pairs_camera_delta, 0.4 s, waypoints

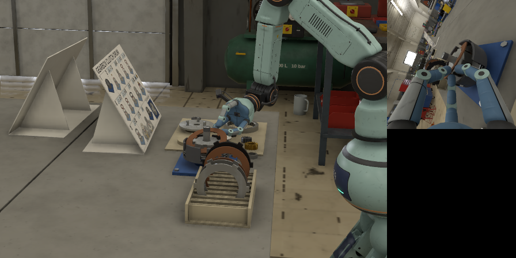R 77 -5 1886, -59 43 -69, 11 88 46, 11, tips 0 -9 146, 13 9 146, -14 8 147. Base. Camera 644, 1 -96 -29

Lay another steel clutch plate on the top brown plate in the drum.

position x=+2 y=-7 z=+2 rotation rx=+8.5 ry=+2.1 rz=-6.4 grip=+3 thumb thumb_x=+0 thumb_y=-4 thumb_z=+0 index index_x=-1 index_y=-1 index_z=+0 middle middle_x=+0 middle_y=+0 middle_z=+0 | base forward=+0 left=+0 turn_left=+0.0
